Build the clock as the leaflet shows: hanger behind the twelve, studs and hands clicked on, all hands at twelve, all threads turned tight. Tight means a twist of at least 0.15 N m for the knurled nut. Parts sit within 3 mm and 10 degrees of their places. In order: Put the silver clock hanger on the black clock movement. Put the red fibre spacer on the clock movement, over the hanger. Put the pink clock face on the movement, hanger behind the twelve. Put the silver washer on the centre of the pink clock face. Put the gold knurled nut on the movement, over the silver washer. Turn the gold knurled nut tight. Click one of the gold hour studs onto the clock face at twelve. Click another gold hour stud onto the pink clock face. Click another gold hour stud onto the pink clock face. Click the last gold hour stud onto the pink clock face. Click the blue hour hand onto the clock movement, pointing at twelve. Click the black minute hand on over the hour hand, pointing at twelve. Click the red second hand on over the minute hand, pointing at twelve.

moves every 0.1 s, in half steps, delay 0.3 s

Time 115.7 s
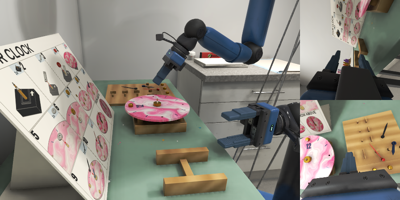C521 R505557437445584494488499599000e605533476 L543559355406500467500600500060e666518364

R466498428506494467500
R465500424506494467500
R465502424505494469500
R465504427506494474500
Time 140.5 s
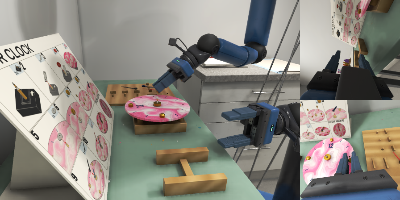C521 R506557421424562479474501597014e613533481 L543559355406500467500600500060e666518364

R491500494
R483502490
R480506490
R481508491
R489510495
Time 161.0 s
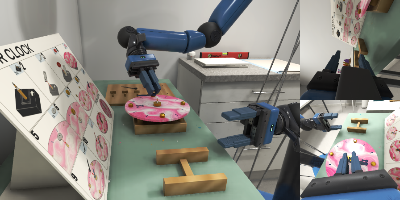C521 R505552400540562432414500449014e558514463 L543559355406500467500600500060e666518364

R505514494
R502512499
R498508501
R500506500
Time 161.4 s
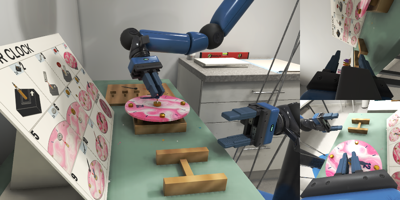C521 R508554397540562433414500449014e560515462 L543559355406500467500600500060e666518364

R500504500
hold
hold
R500500500
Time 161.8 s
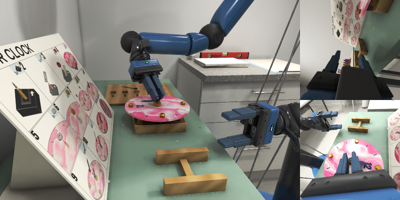C521 R508556397540562432414500449014e560515462 L543559355406500467500600500060e666518364

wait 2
R500502500
R500504500
R500504500
hold
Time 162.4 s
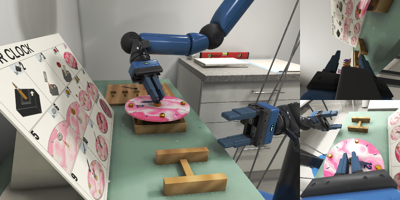C521 R508556397540562432414500449014e560515462 L543559355406500467500600500060e666518364

hold
R500510500
R500514500
R500516500502502499500
hold
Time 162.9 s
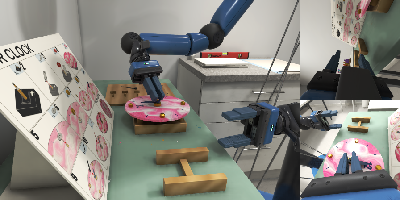C521 R508557397540562432414500449014e560515462 L543559355406500467500600500060e666518364

hold
R500508500
R500502500503500500510
R500502500501500502508
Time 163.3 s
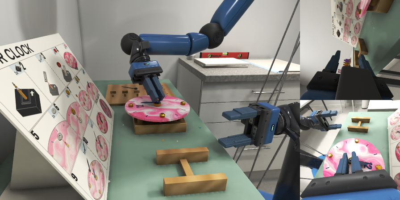C521 R508557397540561432414500449014e559515462 L544559355406500467500600500060e666518364

hold
hold
hold
hold
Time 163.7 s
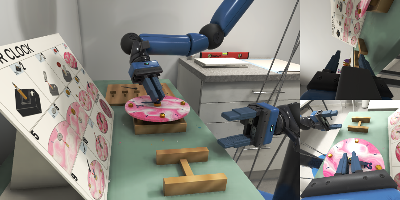C521 R508557397540561432414500449014e560515462 L543559355406500467500600500060e666518364

hold
R502498499
hold
hold
hold
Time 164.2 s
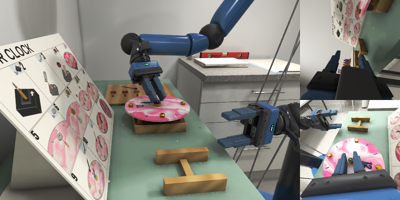C521 R508557397540562432414500449022e560515462 L543559355406500467500600500060e666518364

R496492508500500500497
R494484519500502500497
R489484540499506498500
R486488559499510498500
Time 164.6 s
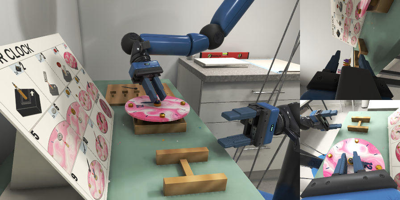C521 R508557397540562432414500449022e560516462 L543559355406500467500600500060e666518364

R479492577500514500500
R475496589500518500500
R473498593499520498500
R472502594499522498500
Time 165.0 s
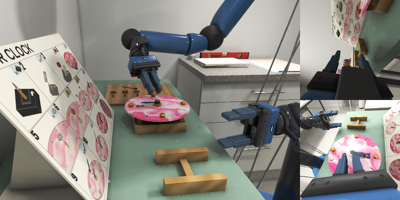C521 R506554405537561430412500453019e561517466 L543559355406500467500600500060e666518364

R472504594500524500500
R472506594500526500500
R473510593500526500500
R472512594500526500500
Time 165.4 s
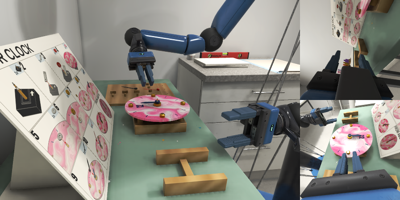C521 R499554428524561424405500469019e564520476 L543559355406500467500600500060e666518364

R472514594500524500500
R472518591500522500500
R474522587500520500500
R475526579500518500500
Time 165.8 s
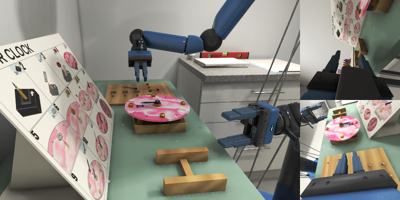C521 R492556449509560421401500489019e566521484 L543559355406500467500600500060e666518364

R483530562500512500500
R487532544502508499500
R493526525
R498520511501502502500
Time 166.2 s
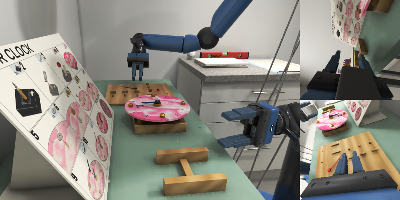C521 R486561468497560420400500503019e565519492 L543559355406500467500600500060e666518364

R498510504
R500504500
hold
hold
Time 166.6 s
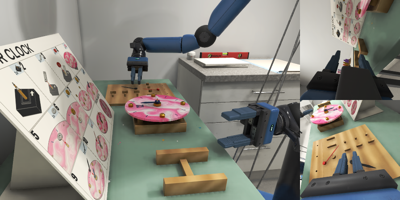C521 R485567473495560420400500506019e563517495 L543559355406500467500600500060e666518364

hold
R500510500
R500520500
R500520500
R500516500
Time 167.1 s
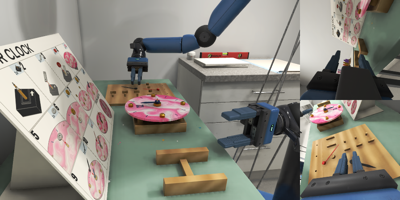C521 R485567473495560420400500506019e563517495 L543559355406500467500600500060e666518364

R500510500
hold
hold
R502500499500500500481
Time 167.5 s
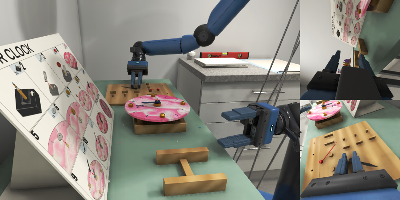C521 R485572473495560420400500506019e562517496 L543559355406500467500600500060e666518364

hold
hold
hold
hold
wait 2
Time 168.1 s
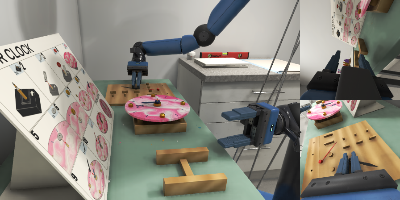C521 R485572473495560420400500506012e562517495 L543559355406500467500600500060e666518364

hold
R500480497
R501460492500498500500
R508444470500492500500
R516436444500486500500
R522442420500482500500
R526454405499478498500
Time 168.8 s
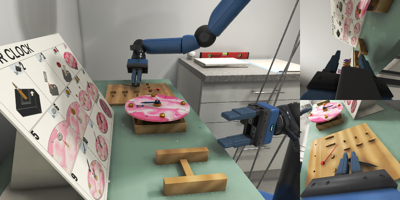C521 R485568472495560420400500506012e563518495 L543559355406500467500600500060e666518364

R527466400499474498500
R528474399499472498500
R528480399498472501500
R528484399498472501500
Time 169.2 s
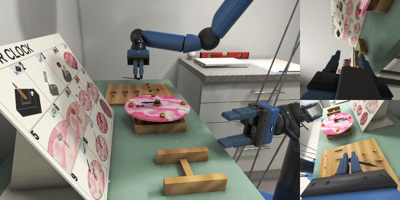C521 R490555456506561421400500493012e565520488 L543559355406500467500600500060e666518364

R528488399500472500500
R528492399500474500500
R528496401500478500500
R524500406499480498500
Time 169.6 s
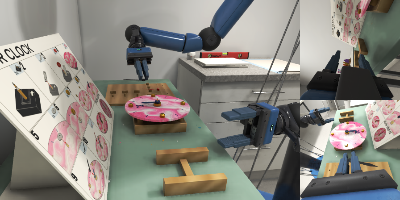C521 R496551433523560424404500471012e563519479 L543559355406500467500600500060e666518364

R521504419499484498500
R516506437498490501500
R511510460
R506510478500498500500
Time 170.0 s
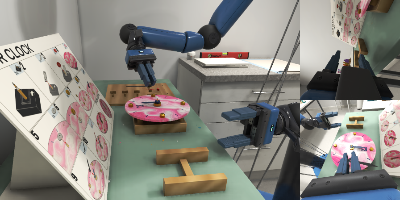C521 R503550411537560429411501454012e559516469 L543559355406500467500600500060e666518364

R503506490
hold
hold
hold
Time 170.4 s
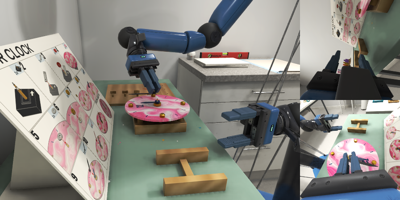C521 R505552401541560431414500449012e558514464 L543559355406500467500600500060e666518364

hold
hold
R500500500
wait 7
R507500493
R512502486
R514506485
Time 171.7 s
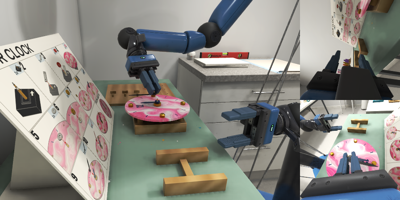C521 R505552400541560431414500449012e558514464 L543559355406500467500600500060e666518364

R512508486
R506508491
R500508497
R500506500
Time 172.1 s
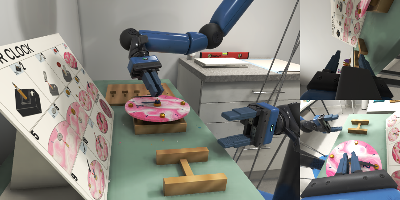C521 R508553398541560431414501449012e560515463 L543559355406500467500600500060e666518364

R501504502
R501504502
hold
hold
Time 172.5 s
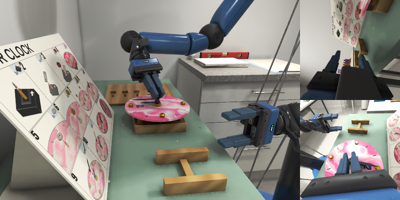C521 R508555397541560431414500449012e560515462 L543559355406500467500600500060e666518364

R500500500
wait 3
R500502500
R500504500
hold
hold
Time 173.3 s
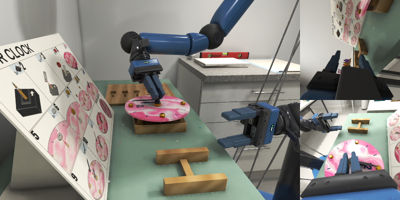C521 R508555397541560431414500449012e560515463 L543559355406500467500600500060e666518364

hold
R500506500
R500508500
R500512500
R500514500
R500514500
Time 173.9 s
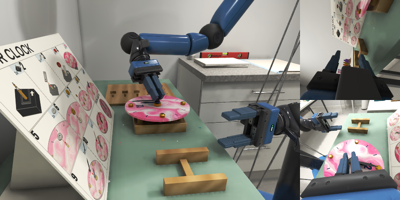C521 R508556397541560431414500449012e560515462 L543559355406500467500600500060e666518364

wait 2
R500508500
R500502500503500500510
R500500500501500502508
hold
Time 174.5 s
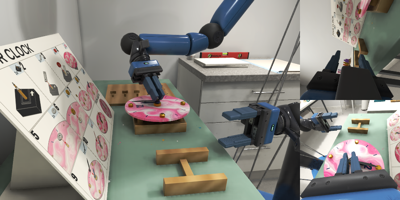C521 R508556397541559431414500449012e559515462 L544559355406500467500600500060e666518364

hold
hold
R500500500
hold
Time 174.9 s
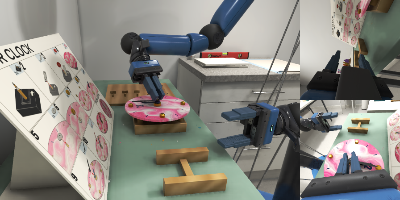C521 R508556397540560431414500449015e560516463 L543559355406500467500600500060e666518364

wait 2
R500482500
R501468502500500500497
R501466509500502500500
R503472518500504500500
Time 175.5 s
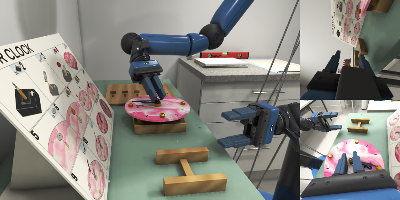C521 R508556397540560431414500449020e560516463 L543559355406500467500600500060e666518364

R504482539499514498500
R504492561497526500500
R504498578496538501500
R504502588494548502500
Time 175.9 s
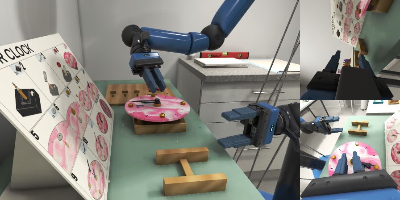C521 R508549399539561431413499451018e562517464 L543559355406500467500600500060e666518364

R501506588495552503500
R501508583495554503500
R500510579495556503500
R497514578495556503500
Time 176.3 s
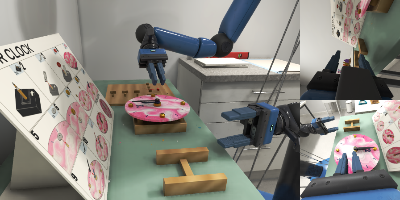C521 R509549416517558421403498477017e577526474 L543559355406500467500600500060e666518364

R498516580496556505500
R499516582498556504500
R499518584499554506500
R499524587499554506500
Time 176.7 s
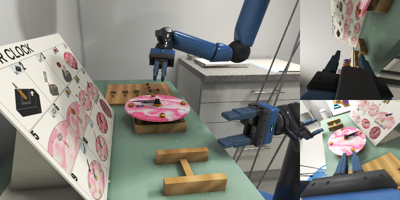C521 R509550432486556418401495514017e598532480 L543559355406500467500600500060e666518364

R500532589499552506500
R502536585499546506500
R502538568501536504500
R501540549501524502500
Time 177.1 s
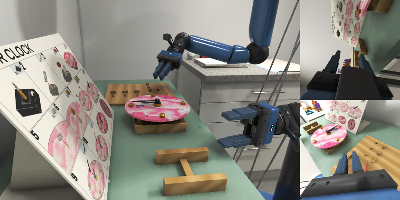C521 R508555453447553433419493558017e617533478 L543559355406500467500600500060e666518364

R500534527501514502500
R501524512
hold
R500504500
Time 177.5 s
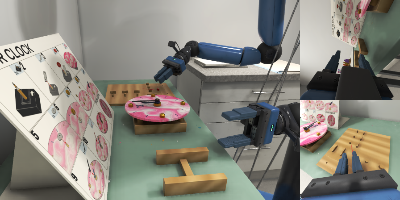C521 R509562467430551449437491577017e626531475 L543559355406500467500600500060e666518364

hold
hold
hold
R500510500
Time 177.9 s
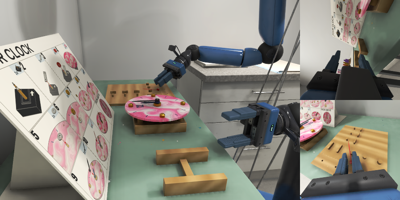C521 R509566470428550452440490580017e627531474 L543559355406500467500600500060e666518364

R500520500500502500500
R500520500
R500516500
R500510500
hold
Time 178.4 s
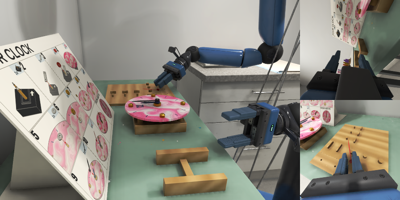C521 R509568470428551453441490580017e627531474 L543559355406500467500600500060e666518364

hold
R500500500500500500483
hold
hold
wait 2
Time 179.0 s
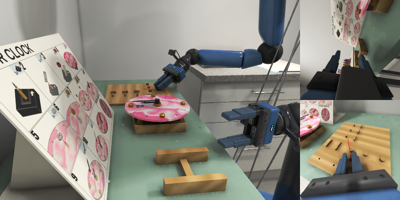C521 R509571470428550453441490580017e627531474 L543559355406500467500600500060e666518364

hold
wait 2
R500482500503496500500
R500466497511490505500
R501460487528476512500
